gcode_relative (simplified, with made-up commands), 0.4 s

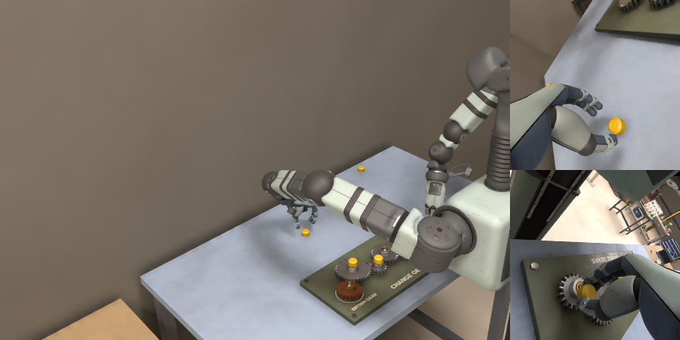R 294 -120 81, -1 0 -100, -50 87 0, 17, tips 13 23 104, 20 51 106, 5 53 105, -9 36 47. L 589 127 47, 0 0 -100, 11 99 0, 39, tips 12 -14 104, 20 -65 106, 6 -65 105, -8 -34 55. Base. Camera -586 1197 1209, 68 -52 -52, -63 -77 -6

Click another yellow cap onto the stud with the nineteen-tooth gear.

T1 G91 G1 X-6.3 Y12.4 Z-3.2 A0.0 B0.0 C0.0 S1.8
T2 G91 G1 X0.0 Y0.0 Z0.0 A0.0 B0.0 C0.0 S38.8
